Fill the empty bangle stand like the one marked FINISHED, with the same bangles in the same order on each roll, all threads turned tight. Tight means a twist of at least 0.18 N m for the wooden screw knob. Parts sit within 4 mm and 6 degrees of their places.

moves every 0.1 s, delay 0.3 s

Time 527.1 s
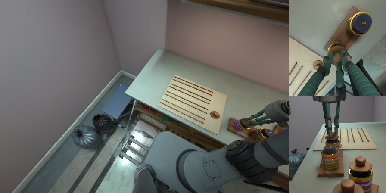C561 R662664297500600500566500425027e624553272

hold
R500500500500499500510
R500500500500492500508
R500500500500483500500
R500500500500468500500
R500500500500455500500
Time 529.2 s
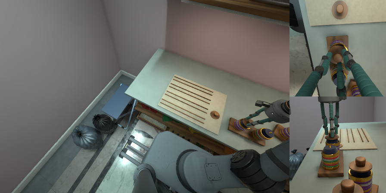C561 R662664297501600500474500597035e625554268

R500500500500449500500
R500500500500448500500e500502496
R500500500500448500500
R500500500500448500500
R500500500500448500500
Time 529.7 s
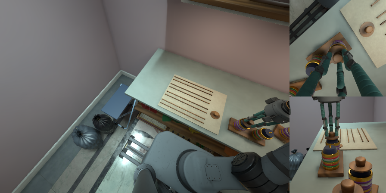C561 R661664297500600500405500533035e625555267

R500500500500449500500
R500500500499448500500
R500500500499448500500
R500501501500449500500
R500501500500448500500
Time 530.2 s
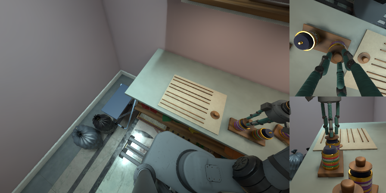C561 R662664297501600500421501439035e625556265

R500500500500451500500
R500499500500462500500
R500500500500477500485e500503497
R500500500500496500500
R500500499500514500500
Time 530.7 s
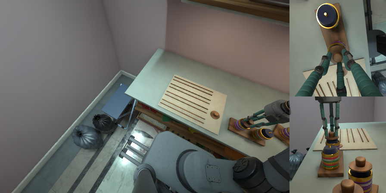C561 R662664297501600500502500400035e625557265

R500500500500533500500
R500500500500547500500
R500500500500552500500
R500500500500553500500
R500500500500553500500
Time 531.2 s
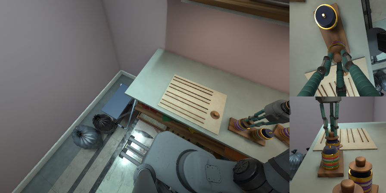C561 R662664297501600500481500402028e625557265

R500500500500554500500
R500500500501554500500
R500500500501554500500e501500499
R500500500500553500500
R500500500500553500500
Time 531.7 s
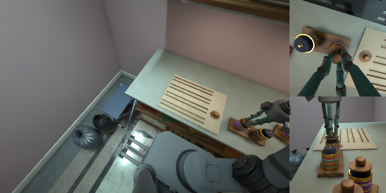C561 R662664297500600500407500464027e625556266

R500500500500553500500
R500500500500554500500
R500500500500553500500
R500500500500553499500
R500500500500554499500e499500499
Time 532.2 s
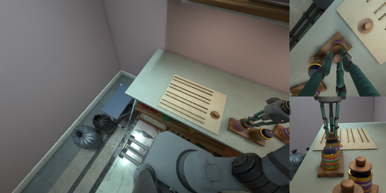C561 R662664297500600500420500560027e625556267

R500500500500553500500
R500500500501553500500
R500500500501553499500
R500500500500553499500
R500500500500553500500
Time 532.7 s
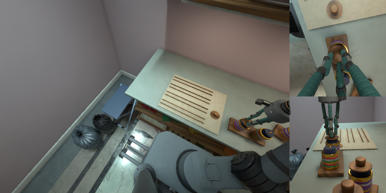C561 R662665297500600500518500598027e625555268

R500500500500553500500
R500500500500553500500
R500500500500553500500
R500500500500553500500
R500500500500553500500
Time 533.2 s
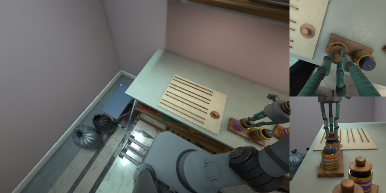C561 R662665297500600500593500538027e625554270

R500500500500554500500
R500500500500554499500e499499501
R499500500500549499500
R500500500500530500500
R500500500500511500500
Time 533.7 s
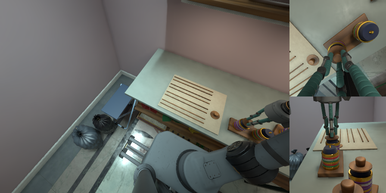C561 R662665297500600500587500450027e624553271

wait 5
R500501500
hold
hold
R500501500500492500510
R500501500500482500508
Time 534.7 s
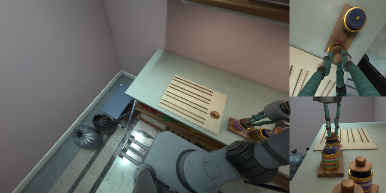C561 R662665297501600500562500422027e624553272

R500501500500467500500
R500500500500454500500
R500499500500449500500
R500500500500447501500
R500500500500448501500
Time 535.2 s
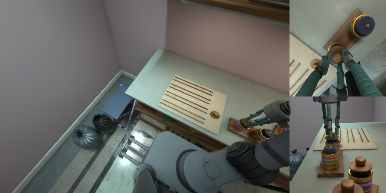C561 R662665297501600500586499449035e624553271

R500500500500448500500
R500500500500447500500
R500500500500447500500
R500500500500447500500
R500500500500448500500e501504494
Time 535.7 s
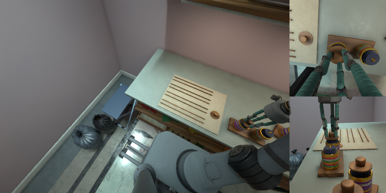C561 R662665297501600500589500545035e625554270

R500500500500447501500
R500500499500447501500
R500500501500448500500
R500500500500448500500
R500500500500447500500
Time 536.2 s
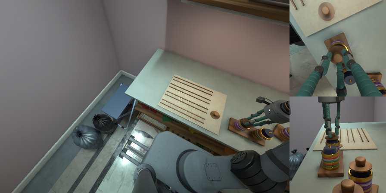C561 R662665297500600500500500600036e625555268

R500500500500447501500
R500500500500448501500
R501500500500448500500
R500500500500447500500
R500500500500447500500
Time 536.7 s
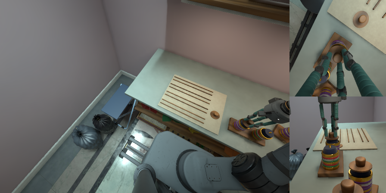C561 R662665297500600500416500555035e625556267

R500501500500447500500
R500501500499447500500
R500500500499447500500
R500499500500448500500
R500500500500448500500e500503496
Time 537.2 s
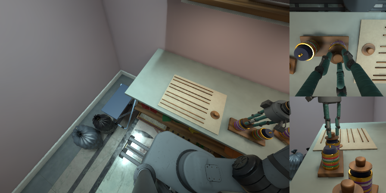C561 R662665297500600500405501468035e625556266

R500500500500448500500
R500500500500448501500
R500500500500450501500
R500500500500462500500
R500500500500477500485
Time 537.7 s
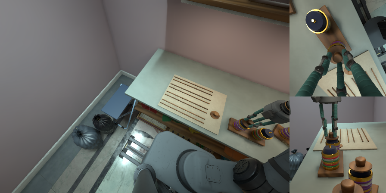C561 R662665297501600500475500403035e625557265

R500500500500496500500
R500500500500514500500
R500500500500532500500
R500500500500545500500
R500500500500551500500
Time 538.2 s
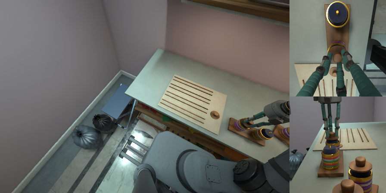C561 R662665297500600500518500402029e626558265

R500500500500552499492e499501499
R500500500500553499500
R500500500500553500500
R500500500500552500500
R500500500501552500500
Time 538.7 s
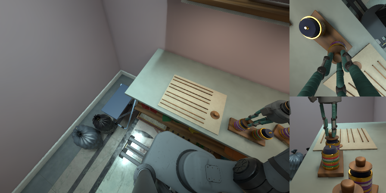C561 R662665297501600500436501423027e625557265

R500500500501552500500
R500500500500552500500
R500500500500552500500
R500500500500552500500
R500500500500553500500
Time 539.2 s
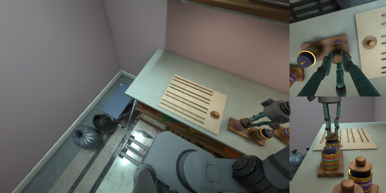C561 R662665297501600500402501521027e625556266

R500500500500553500500
R500500500500552499500
R500500500500552499500
R500500500500552500500e500500499
R500500500501552500500
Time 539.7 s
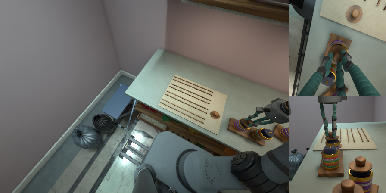C561 R662665297500600500455500589027e626555268

R500500500501552499500
R500500500500550500500
R500500500500537500500
R500500500500525500500
R500500500500519500500
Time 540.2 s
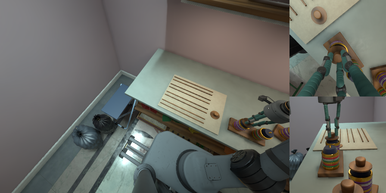C561 R662665297500600500549499587027e625555268

R500500500500517500500
R500500500500498500500
hold
hold
hold
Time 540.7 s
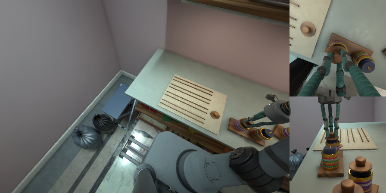C561 R662665297500600500580500560027e625554269

hold
R500500500500499500490
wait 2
R500500500500501500500
R500500500500503500500
R500500500500505500500
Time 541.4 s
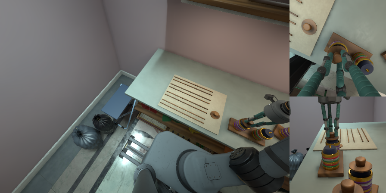C561 R662665297500600500575500566027e625554269

R500500500500505500500
hold
hold
R500500500500502500500
R500500500500503500500
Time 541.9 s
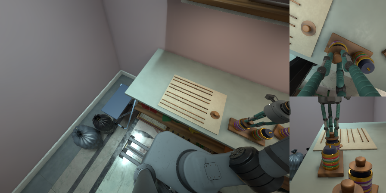C561 R662665297500600500579500562027e625554269

hold
hold
R500500500500502500500
R500500500500504500500
R500500500500504500500
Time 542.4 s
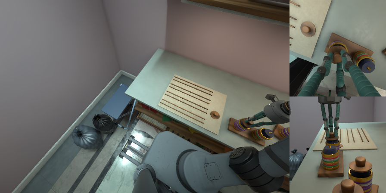C561 R662665297500600500580500560027e625554269

R500500500500504500500
hold
hold
R500500500500501500515
hold
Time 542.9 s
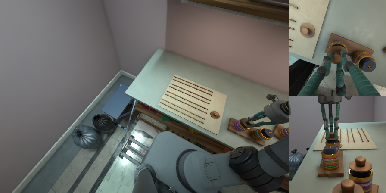C561 R662665297500600500583500556027e625554269

hold
hold
hold
hold
hold
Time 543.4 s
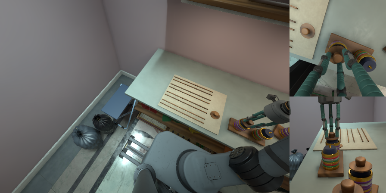C561 R662665297500600500583500556042e625554269

hold
R499489501
R497479502500497500500
R493480505500484500500
R488488508500469500500
R485494511500460500500
R484498512500455500500
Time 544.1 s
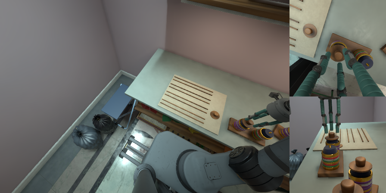C561 R661660297500600500580500560042e623552268

R482502513500454500500
R481505513500454501500
R482508513499454501500
R484511512500454500500
R483516512500454500500
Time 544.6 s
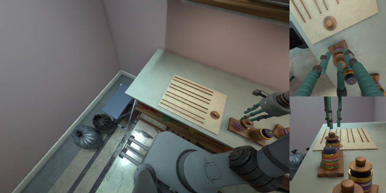C561 R652658304501600500514499599042e618550270

R482519512500454501500
R482521513500454501500e500511512
R483522513500455501500
R483522512501454500500
R482522512501454500500
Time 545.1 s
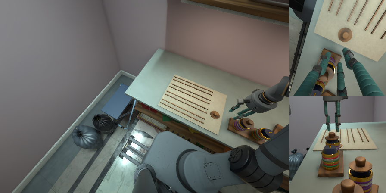C561 R643666311500600500433500574042e616552276

R482521512500456501500
R484519511500460501500
R489514509500468500500
R492509506500479500500
R496505503501490500500
